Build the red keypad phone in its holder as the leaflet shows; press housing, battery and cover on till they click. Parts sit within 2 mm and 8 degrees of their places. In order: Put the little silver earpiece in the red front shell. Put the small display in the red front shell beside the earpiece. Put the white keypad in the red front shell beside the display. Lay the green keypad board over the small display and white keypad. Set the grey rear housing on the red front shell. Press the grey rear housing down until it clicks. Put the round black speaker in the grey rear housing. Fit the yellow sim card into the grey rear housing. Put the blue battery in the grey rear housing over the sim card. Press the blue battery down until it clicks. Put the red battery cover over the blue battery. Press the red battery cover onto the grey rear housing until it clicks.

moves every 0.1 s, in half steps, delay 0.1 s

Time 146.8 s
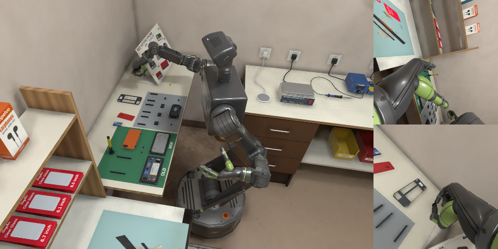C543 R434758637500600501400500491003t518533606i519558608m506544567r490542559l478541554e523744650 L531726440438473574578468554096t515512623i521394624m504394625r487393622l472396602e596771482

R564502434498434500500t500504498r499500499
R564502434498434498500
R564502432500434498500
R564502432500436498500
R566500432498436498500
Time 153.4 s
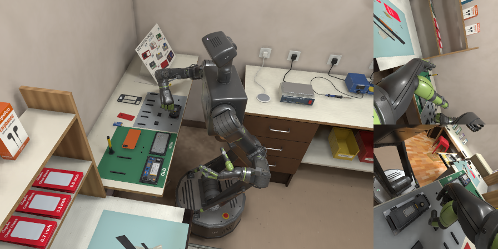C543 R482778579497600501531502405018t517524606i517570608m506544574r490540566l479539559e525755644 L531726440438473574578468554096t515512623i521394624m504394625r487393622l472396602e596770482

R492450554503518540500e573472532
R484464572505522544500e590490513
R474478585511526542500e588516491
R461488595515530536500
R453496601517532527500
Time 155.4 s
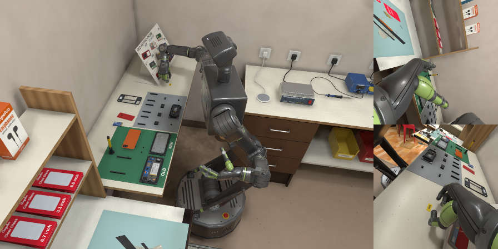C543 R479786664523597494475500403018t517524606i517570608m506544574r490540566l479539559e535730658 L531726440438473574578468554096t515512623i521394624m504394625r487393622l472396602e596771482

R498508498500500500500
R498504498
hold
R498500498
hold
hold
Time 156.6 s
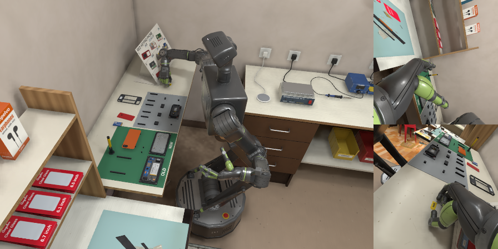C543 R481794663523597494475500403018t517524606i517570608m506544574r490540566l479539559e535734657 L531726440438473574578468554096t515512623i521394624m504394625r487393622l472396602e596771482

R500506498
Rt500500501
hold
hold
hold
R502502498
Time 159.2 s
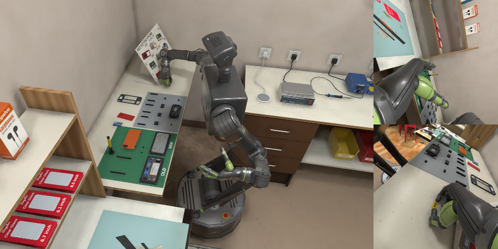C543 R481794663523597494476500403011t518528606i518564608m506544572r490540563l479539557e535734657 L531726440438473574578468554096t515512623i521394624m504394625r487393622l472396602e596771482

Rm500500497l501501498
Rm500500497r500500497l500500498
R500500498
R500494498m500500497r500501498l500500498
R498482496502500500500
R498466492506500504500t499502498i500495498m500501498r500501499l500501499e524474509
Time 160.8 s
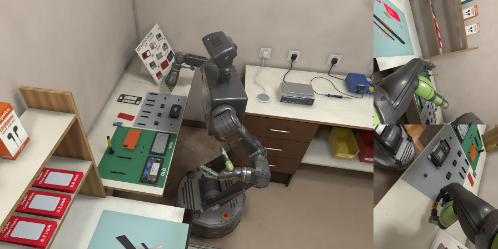C543 R486781636480590539470532410011t518528607i518564609m506544567r490541560l478541554e570746645 L531726440438473574578468554096t515512623i521394624m504394625r487393622l472396602e596771482

R513498394478490501500
R509500400468492487500
R505500408465494473500
R502500418463494463500t500502499r500500501l501499501
R500504428465496457500i501495497r500501500l501500500
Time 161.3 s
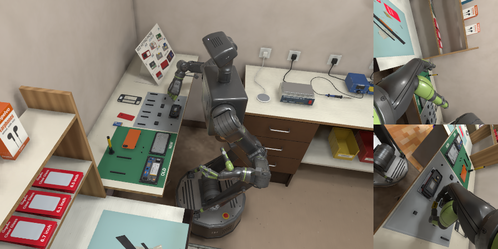C543 R489781607481596519477515404011t518528607i518564609m506544567r490541560l478541554e568750643 L531726440438473574578468554096t515512623i521394624m504394625r487393622l472396602e596771482

R498510440471498453500t500503498m500500499
R495514456481498457500r499501498l500501498
R497516470489500466500i501495498m500501498
R499516482493500478500
R498516492496500490500t500502498i501496498r500500499
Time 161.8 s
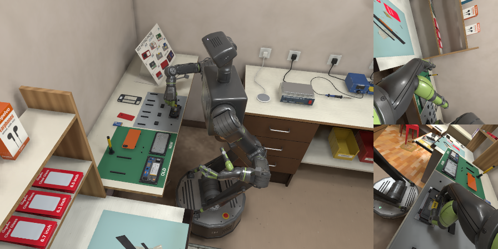C543 R491785591519598497481501402011t518528607i518564608m506544566r490542559l478541553e548746651 L531726440438473574578468554096t515512623i521394624m504394625r487393622l472396602e596771482

R498512498498500496500i500496499m500500501r500500501l500499501
Rt499501499m500499502
R496502498
Ri501496498r500500501l501500501
hold
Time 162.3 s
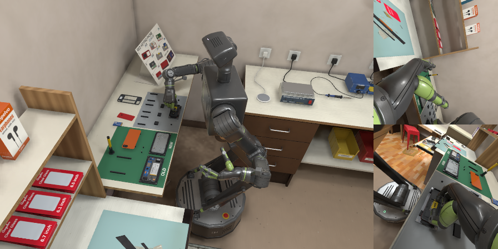C543 R491787590524597495481500402011t518528607i517564609m506544567r490542559l478540554e546747651 L531726440438473574578468554096t515512623i521394624m504394625r487393622l472396602e596771482

hold
R496506500500498500500
R494512500502496498500
R496510498502496498500
R498506498500498500500
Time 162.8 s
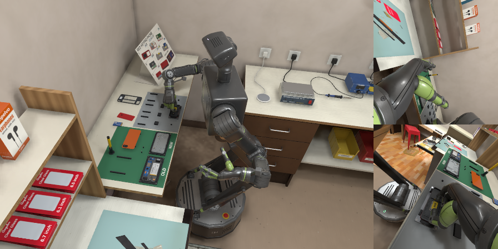C543 R490789590524597496483500402011t518528607i518564608m506544567r490542560l479541554e545748650 L531726440438473574578468554096t515512623i521394624m504394625r487393622l472396602e596771482

hold
hold
hold
Rt500503498m500500501
hold
Ri500496499m500500499r500500499l500500499
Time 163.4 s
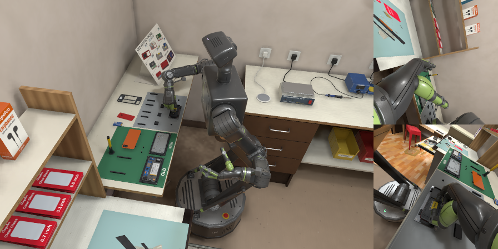C543 R490790590524597496484500401011t518528607i518563608m506544567r490542560l479541554e544748650 L531726440438473574578468554096t515512623i521394624m504394625r487393622l472396602e596771482

Ri501495498
Rm500501498r500500498l500500498
Rt500504497m500501498
Rl500501499
hold
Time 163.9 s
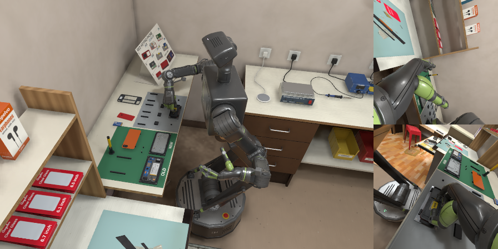C543 R490790590524597496484500401011t518528607i518563608m506545566r490542558l478541553e544748650 L531726440438473574578468554096t515512623i521394624m504394625r487393622l472396602e596771482

R500498498
R500498498502500500500
R500498498t499503498i500495499
Rt499501499i500496499m500500501l501499501
Rm500499502r500500501
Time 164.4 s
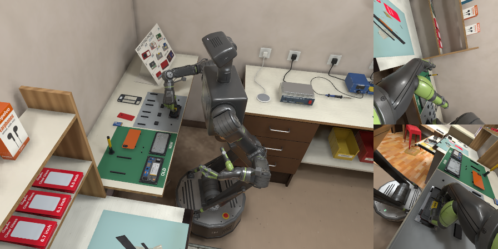C543 R490789590524597497484501401011t518529607i518564608m506545565r490542558l478541552e545748650 L531726440438473574578468554096t515512623i521394624m504394625r487393622l472396602e596771482

R498500500r500500502l501499502
Rm500499502
hold
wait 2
R498498500500502500500
R498496500
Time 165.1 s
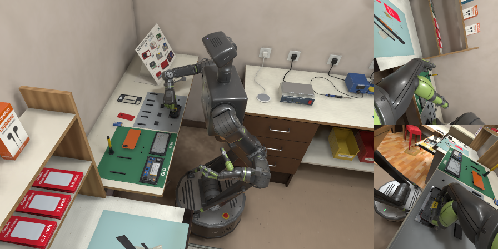C543 R490789590524597497484501401010t518528607i518564609m506543568r490542560l479540554e545748650 L531726440438473574578468554096t515512623i521394624m504394625r487393622l472396602e596771482

R500498498500502500500
hold
R498500498
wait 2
R498496498500500498500
R498496498500498498500
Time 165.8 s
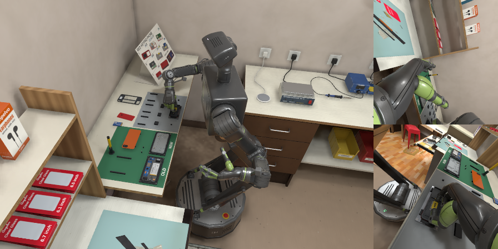C543 R491789591524597496482501402010t518528607i518564609m506543568r490542560l479540554e545748650 L531726440438473574578468554096t515512623i521394624m504394625r487393622l472396602e596771482

R498498500500498498500
R498500500
R498502498
hold
hold
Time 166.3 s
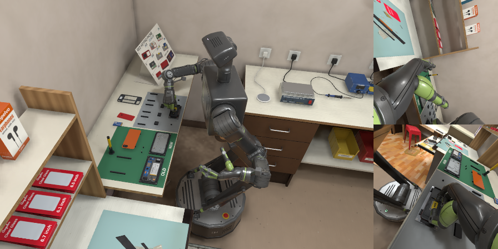C543 R491789591525597496483501401010t518528607i518564609m506543568r490542560l479540554e544748651 L531726440438473574578468554096t515512623i521394624m504394625r487393622l472396602e596771482

hold
Ri500498499
Rt499500500i500499500
Rt500498500i500502500
Rt500496500i500504500
Rt500497500i499505500m500500501r500500501
Rt500499500i500503499m500500503r500500502l500500502
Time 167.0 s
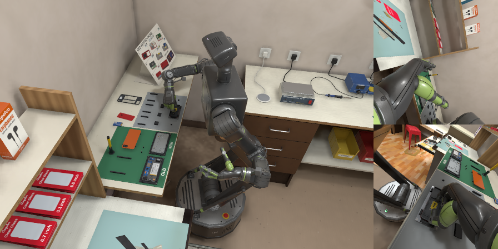C543 R490789591525597496483501401013t517527607i517566609m506543568r490542560l479540554e544748651 L531726440438473574578468554096t515512623i521394624m504394625r487393622l472396602e596771482

Rt500501500i500501499m500500504
Rm500500504r500500502
Ri500499500m500500503r500500502l500500502
Rm500500502r500500502
Rr500500502l500500502
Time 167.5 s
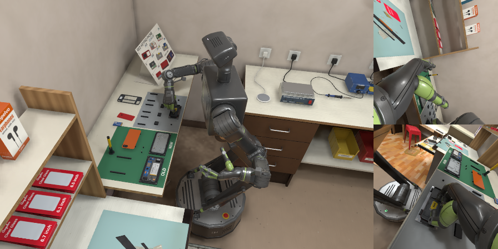C543 R491789591525597496483501401014t518526607i517568608m506543573r490542563l478540558e544748651 L531726440438473574578468554096t515512623i521394624m504394625r487393622l472396602e596771482

R498496500m500500501
R496492500r500499501
R490486500r500499501l501499501
R482478499
R478478501r500499501
R480488503
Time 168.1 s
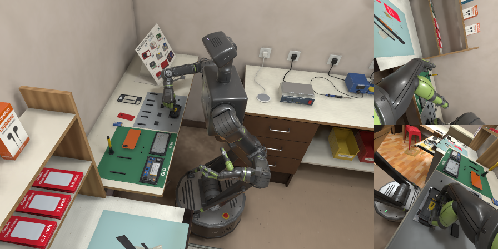C543 R489786591525597496483501401014t517526607i517568608m506543574r490541565l479539559e542747651 L531726440438473574578468554096t515512623i521394624m504394625r487393622l472396602e596771482

R484496502
R490500500
hold
hold
hold
hold
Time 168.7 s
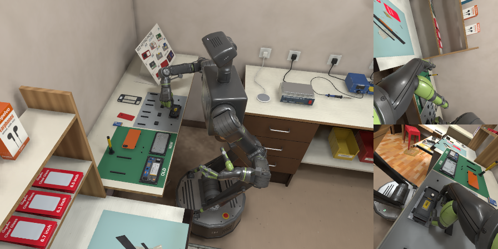C543 R485785592525597496483501401014t517526607i517568608m506543574r490540566l479539559e539747651 L531726440438473574578468554096t515512623i521394624m504394625r487393622l472396602e596771482

R498498498
R498494500
R498490500
R498490498
R498492498
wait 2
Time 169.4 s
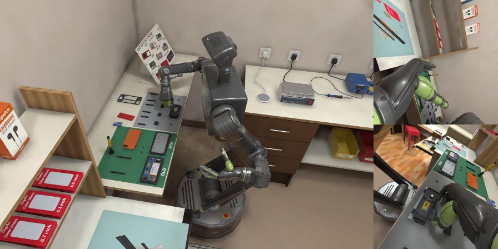C543 R485783592525597496483501401014t517526607i517568608m506543574r490540566l479539559e539746652 L531726440438473574578468554096t515512623i521394624m504394625r487393622l472396602e596771482

hold
Rt503502501i499503502m500500501
Rt525515502i499517509m499499515r500499505l500500501
R498500498t543533495i500544508m497528545r498509535l500499513
Rt544550482i504563492m497581544r493551554l492521540
Rt522556470i510554481m499602514r493595531l482564537
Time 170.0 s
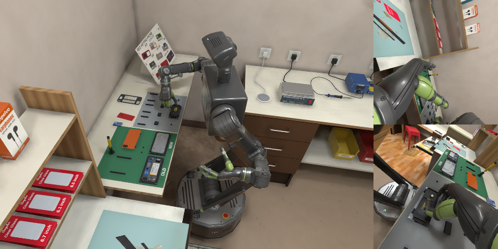C543 R485783592525597496483501401015t552547608i516599619m505554608r490541589l479538568e539746652 L531726440438473574578468554096t515512623i521394624m504394625r487393622l472396602e596771482

Rt496549468i509530482m501577487r494589500l479577514
Rt490528480i506511491m501533482r499551482l488558490
Rt494510492i501499501m500507494r500514491l497522488
Rt499493505i494477519m499480511r501494504l501504497
Rt494478513i491445529m499433515r502454516l503480510
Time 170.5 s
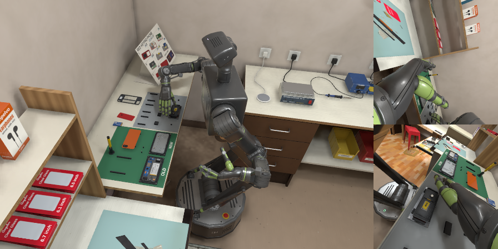C543 R485783592525597496483501401027t561601574i525640601m504647608r483638605l460616592e539746652 L531726440438473574578468554096t515512623i521394624m504394625r487393622l472396602e596771482

Rt482464513i492420522m501404483r506413495l511440506
Rt469457503i497434508m503423457r507416458l516427478
Rt471465494i501462498m502464457r504451451l513447461
Rt480477494i501489498l509481464
Ri500498499m501498493r501499491l503498484
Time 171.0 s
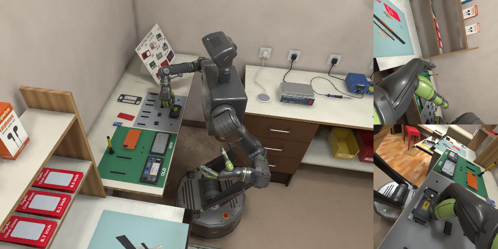C543 R485783592525597496483501401000t529552584i517554626m506544581r490540574l476539570e539746652 L531726440438473574578468554096t515512623i521394624m504394625r487393622l472396602e596771482

Ri500498499m500500495r500500495l501501494
R500498496496500502500t498498499i500495498r500501495
R504498494490502510500i500498500r500501497
R512500490481502517500t499499499i500499500l500500499
R518502487473504525500i500498500
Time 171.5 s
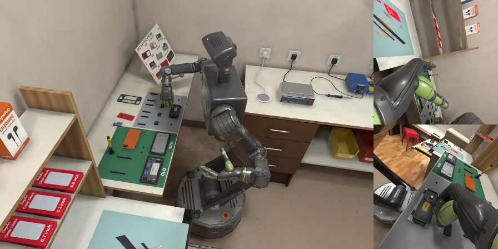C543 R487783590518598488482491402000t521545581i517550625m506544574r490540566l478539560e545748650 L531726440438473574578468554096t515512623i521394624m504394625r487393622l472396602e596771482

R520502487469504529500
R518502489471504527500
R512500490477504521500
R506500492484504516500
R504504494490502510500
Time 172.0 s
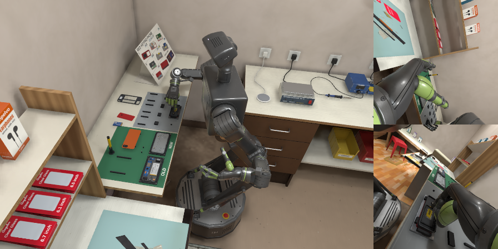C543 R490784587496594466483466408000t521544580i517547624m506544574r490540566l478539560e563757640 L531726440438473574578468554096t515512623i521394624m504394625r487393622l472396602e596771482

R500512498
R498514498
R498510498
R498506498
hold
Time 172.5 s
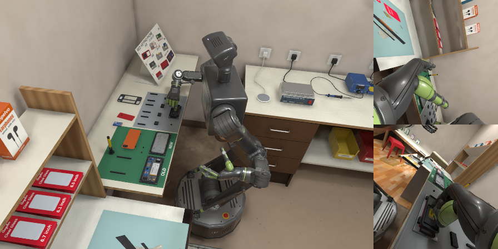C543 R491786587493593463484462409000t521544580i517547624m506544574r490540566l478539560e566759637 L531726440438473574578468554096t515512623i521394624m504394625r487393622l472396602e596771482

R498504500
R500504504i500502501
R500504506
R500504506
R500504506
R500504506
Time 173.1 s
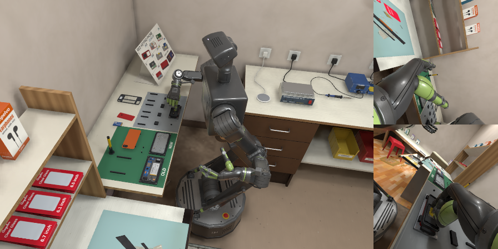C543 R491786588493593463484462409000t521544580i517550625m506544574r490540566l478539560e567758637 L531726440438473574578468554096t515512623i521394624m504394625r487393622l472396602e596771482

R500502506i500498499
R500500504
R500500502
R502500504i500496499
R504500506i500495499
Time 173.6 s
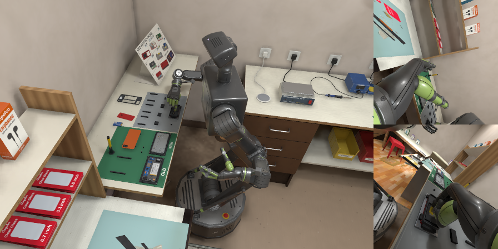C543 R491786589493593463484462409000t521544580i517552626m506544574r490540566l478539560e567758637 L531726440438473574578468554096t515512623i521394624m504394625r487393622l472396602e596771482

R504500506
R502498504i500497499
R502498502i500499500
R502500502
R504500502
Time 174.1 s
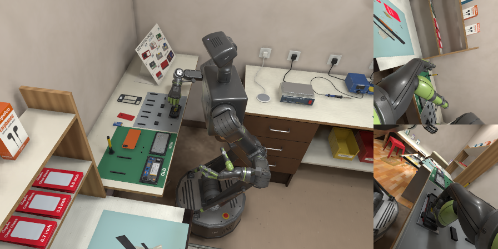C543 R493786590493593463484463409000t521544580i517547624m506544574r490540566l478539560e569758637 L531726440438473574578468554096t515512623i521394624m504394625r487393622l472396602e596771482

R504498504i500501500
R502498504
R502500502
R502502502i500502501
R498502500i500502501
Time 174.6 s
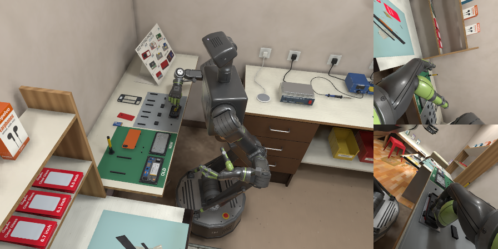C543 R494786592493593463484463409000t521544580i518546624m506544574r490540566l478539560e570757637 L531726440438473574578468554096t515512623i521394624m504394625r487393622l472396602e596771482

R494502500
R492502500i499502500
R492500500
R492500500
R492500500
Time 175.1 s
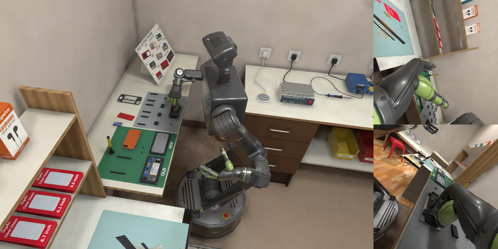C543 R493787592493593463484463409000t521544580i517546624m506544574r490540566l478539560e569757637 L531726440438473574578468554096t515512623i521394624m504394625r487393622l472396602e596771482

R492500500i499503501
hold
R498498500i499504501
R498494500
R496490496504500498500i500502501
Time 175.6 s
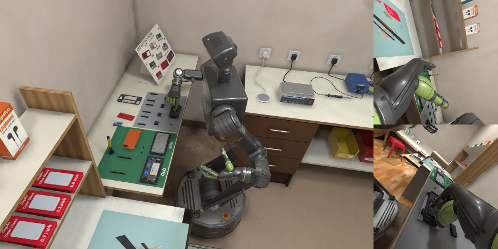C543 R492787592493593463484463409000t521544580i517548624m506544574r490540566l478539560e568757637 L531726440438473574578468554096t515512623i521394624m504394625r487393622l472396602e596771482

R492486494512500498500i500502501
R486480492522500497500i500501500
R480474487534500493500
R480478489530500495500
R490488494514500498500
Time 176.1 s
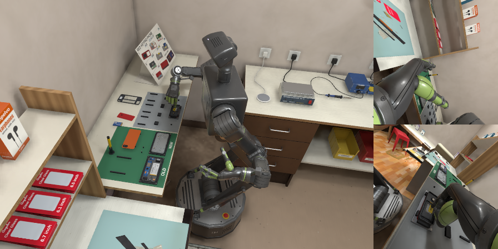C543 R490782591497598479483479404000t521544580i518546624m506544574r490540566l478539560e562753644 L531726440438473574578468554096t515512623i521394624m504394625r487393622l472396602e596771482

Ri500502501
hold
R498500500500500500500
R494496498506500498500
R488488494516500496500
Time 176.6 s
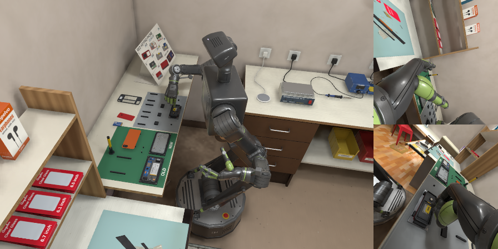C543 R489781591497599485483485403000t521544580i518548624m506544574r490540566l478539560e559751646 L531726440438473574578468554096t515512623i521394624m504394625r487393622l472396602e596771482

R486486492520500495500
R488488494516500496500
R492492496510500498500
hold
R498498496
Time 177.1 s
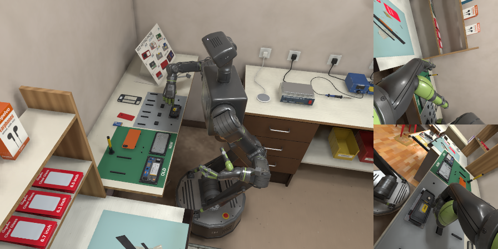C543 R486778590500600499483499402000t521544580i518548625m506544574r490540566l478539560e549745651 L531726440438473574578468554096t515512623i521394624m504394625r487393622l472396602e596771482

hold
R498498498502500500500
hold
hold
hold
R500506502488500502500
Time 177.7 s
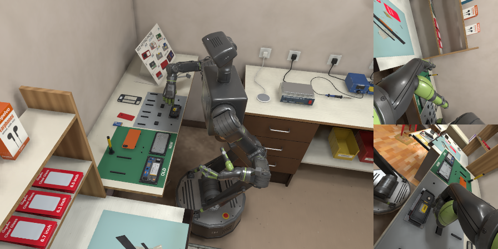C543 R486778590500600500483500402000t521544580i518548625m506544574r490540566l478539560e549745652 L531726440438473574578468554096t515512623i521394624m504394625r487393622l472396602e596771482

R502514506474500503500
R506520510462500507500
R508524512458500509500
R506522508464500507500
R502516504476500503500
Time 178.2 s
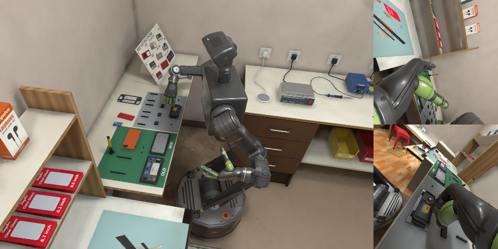C543 R488782591495597474483474405000t521544580i518548625m506544574r490540566l478539560e561754643 L531726440438473574578468554096t515512623i521394624m504394625r487393622l472396602e596771482

R500510502488500502500
R498508500
R498506498
R498506498
hold
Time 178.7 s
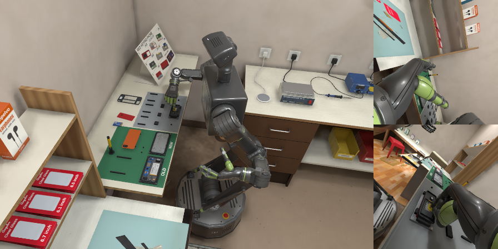C543 R488786592493593463484462409000t521544580i518548625m506544574r490540566l478539560e564757639 L531726440438473574578468554096t515512623i521394624m504394625r487393622l472396602e596771482

R498502498
hold
R498500500
Ri499500500
hold
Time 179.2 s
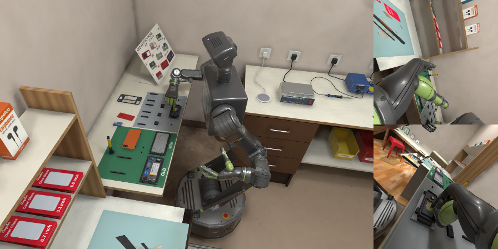C543 R488786592493593463484462409000t521544580i518548625m506544574r490540566l478539560e564758639 L531726440438473574578468554096t515512623i521394624m504394625r487393622l472396602e596771482

hold
hold
R500500498
R500500500
R502500500
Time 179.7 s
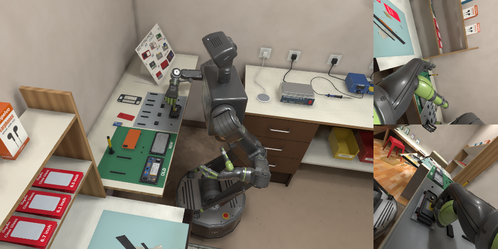C543 R488786592494593463484463409000t521544580i517548625m506544574r490540566l478539560e564758639 L531726440438473574578468554096t515512623i521394624m504394625r487393622l472396602e596771482

R502500500
R502500500
hold
R500500500
hold
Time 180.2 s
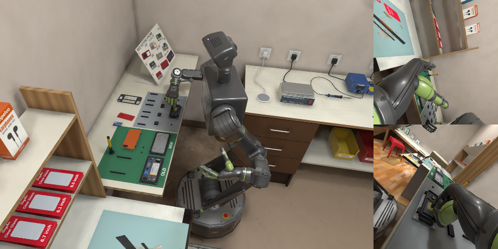C543 R489786592494593463484463409000t521544580i517548625m506544574r490540566l478539560e565757639 L531726440438473574578468554096t515512623i521394624m504394625r487393622l472396602e596771482

hold
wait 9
R500500498
R502500498
R502500498
R502500496i500499500
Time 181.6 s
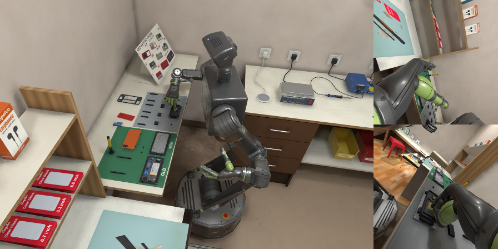C543 R490787592494593463484463409000t521544580i517548625m506544574r490540566l478539560e566757639 L531726440438473574578468554096t515512623i521394624m504394625r487393622l472396602e596771482

hold
R500500498
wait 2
R500500498
hold
R502500498
hold
